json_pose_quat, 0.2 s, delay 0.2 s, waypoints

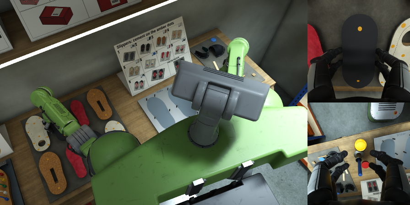R 427 -385 182, 0 0 -100, 0 100 0, 53, tips 18 -34 146, 18 35 146, -18 34 147, -18 -34 147. L 583 434 23, 0 0 -100, -19 98 0, 78, tips 18 48 147, 18 -46 147, -18 -51 147, -18 52 147. Base. Camera -169 186 1192, 51 -18 -84, -33 -94 0
{"right": {"position": [0.427, -0.385, 0.182], "rotation": [0.000, 0.000, 1.000, -0.002], "gripper": 0.053, "thumb": [0.018, -0.034, 0.146], "index": [0.018, 0.035, 0.146], "middle": [-0.018, 0.034, 0.147], "ring": [-0.018, -0.034, 0.147]}, "left": {"position": [0.583, 0.434, 0.023], "rotation": [0.001, 0.095, -0.995, -0.001], "gripper": 0.078, "thumb": [0.018, 0.048, 0.147], "index": [0.018, -0.046, 0.147], "middle": [-0.018, -0.051, 0.147], "ring": [-0.018, 0.052, 0.147]}, "base": [0.000, 0.000, 0.000]}

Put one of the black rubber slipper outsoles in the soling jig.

{"right": {"rotation": [-0.001, -0.007, 1.000, 0.000], "gripper": 0.052, "thumb": [0.018, -0.035, 0.146], "index": [0.018, 0.035, 0.147], "middle": [-0.018, 0.035, 0.147], "ring": [-0.018, -0.035, 0.147]}, "left": {"position": [0.584, 0.433, 0.027], "rotation": [0.000, 0.100, -0.995, -0.001], "gripper": 0.059, "thumb": [0.018, 0.029, 0.145], "index": [0.018, -0.018, 0.142], "middle": [-0.018, -0.022, 0.144], "ring": [-0.018, 0.022, 0.144]}, "base": [0.000, 0.001, 0.000]}
